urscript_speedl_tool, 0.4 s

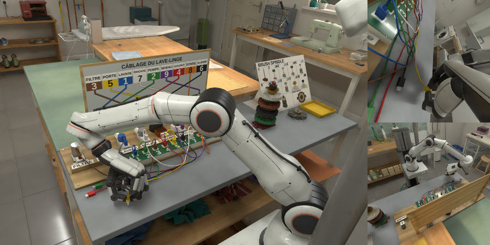R -140 701 641, 3 91 -42, 99 3 15, 0, tips 24 51 154, 26 80 156, 9 63 90, -15 60 80, -31 59 72. Base. Camera 727, 3 51 86, 100 -6 0

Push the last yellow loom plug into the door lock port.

speedl(in_tool([-0.031, 0.067, 0.009, -0.54, -0.01, -1.05]), a=5)
rq_move(254)
set_thumb([0.000, 0.000, 0.000])
set_index([0.000, 0.000, 0.000])
set_middle([0.000, 0.000, 0.000])
set_ring([0.000, 0.000, 0.000])
set_little([0.000, 0.000, 0.000])
set_base([0.000, 0.000, 0.000])
